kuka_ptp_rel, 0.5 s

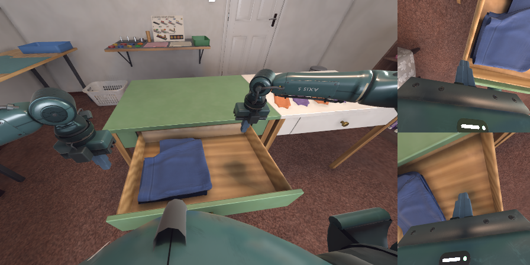R joints 106 52 -111 102 -89 75 -124, 493 -259 186, 13 -1 -99, -13 -99 0, 0. L joints 80 60 -76 122 89 -97 61, 382 237 200, 0 -1 -100, 0 -100 1, 0. Torso joints 201. Base. Head -9 43. Camera 111 -12 552, 72 -11 -68, -15 -99 0

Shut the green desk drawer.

R: PTP_REL {A1 0.41, A2 0.94, A3 -0.20, A4 1.08, A5 -0.54, A6 0.66, A7 0.31}
L: PTP_REL {A1 -0.28, A2 2.11, A3 0.38, A4 -0.53, A5 0.09, A6 0.13, A7 -2.62}
